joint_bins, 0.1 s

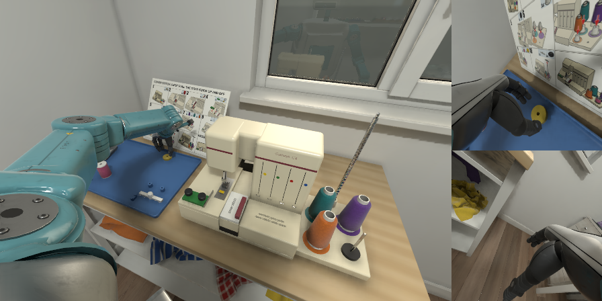R joints -23 38 1 114 20 -43 20, 341 -361 678, 0 0 -100, 100 0 0, 96, tips 15 -12 123, 21 106 124, 4 106 125. L joints 70 70 -75 60 49 -74 95, 456 699 844, 0 0 -100, 8 -100 0, 48, tips 15 -15 124, 24 -78 125, 7 -78 125. Torso joints 273. Base. Head 43 37. Camera 146 59 1342, 59 54 -60, 68 -74 0

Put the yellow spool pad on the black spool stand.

128 128 128 128 128 128 128 255 128 128 128 128 128 128 128 128 128 125 126 128 125 128 131 130 129 128 128 128 128 128 128 128 128 128 128 128 128 128 128 128
